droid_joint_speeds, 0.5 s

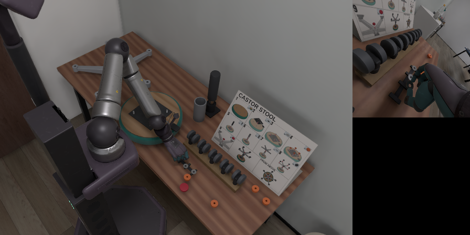R joints -44 71 -38 128 -8 -3 114, 355 -98 38, 0 0 -100, 17 -99 0, 9, tips 18 29 107, 18 63 108, 6 44 65, -10 41 58, -22 41 52. Torso joints 671. Base. Camera -192 -673 1307, 43 47 -77, 74 -67 1

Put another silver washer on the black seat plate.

[-0.56, -0.58, -0.03, 0.03, -0.10, 0.77, 0.29, 1.00, 0.000, 0.002, -0.001, 0.000, -0.002, -0.001, 0.000, 0.001, -0.002, 0.000, 0.004, -0.005, 0.000, 0.000, 0.000, -0.001, 0.000, 0.000, 0.000]
